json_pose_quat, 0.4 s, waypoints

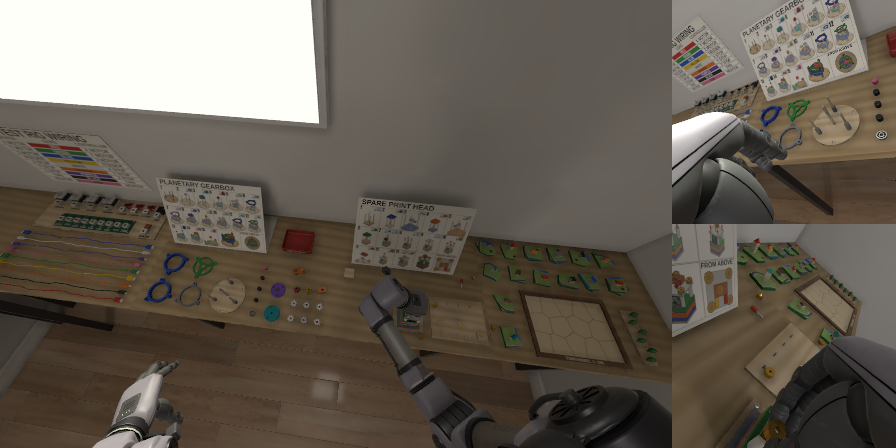R 289 -351 106, 0 0 -100, -45 -89 0, 10, tips 14 34 124, 22 62 125, 5 57 124, -12 43 56, -28 40 51. L 369 320 271, 0 0 -100, -100 0 0, 96, tips 15 12 123, 26 -105 124, 5 -106 125, -16 -106 122, -40 -102 103. Base. Head -28 58. Camera 221 -32 961, 47 -25 -85, -47 -88 0
{"right": {"position": [0.289, -0.351, 0.106], "rotation": [0.001, -0.973, 0.232, 0.001], "gripper": 0.010, "thumb": [0.014, 0.034, 0.124], "index": [0.022, 0.062, 0.125], "middle": [0.005, 0.057, 0.124], "ring": [-0.012, 0.043, 0.056], "little": [-0.028, 0.040, 0.051]}, "left": {"position": [0.369, 0.320, 0.271], "rotation": [0.000, -0.707, 0.707, 0.000], "gripper": 0.096, "thumb": [0.015, 0.012, 0.123], "index": [0.026, -0.105, 0.124], "middle": [0.005, -0.106, 0.125], "ring": [-0.016, -0.106, 0.122], "little": [-0.040, -0.102, 0.103]}, "base": [0.000, 0.000, 0.000], "head": [-0.488, 1.013]}

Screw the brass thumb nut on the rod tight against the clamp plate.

{"right": {"position": [0.287, -0.351, 0.108], "rotation": [0.001, -0.988, -0.154, 0.003], "gripper": 0.014, "thumb": [0.014, 0.032, 0.124], "index": [0.022, 0.064, 0.125], "middle": [0.005, 0.059, 0.124], "ring": [-0.012, 0.041, 0.056], "little": [-0.028, 0.039, 0.051]}}
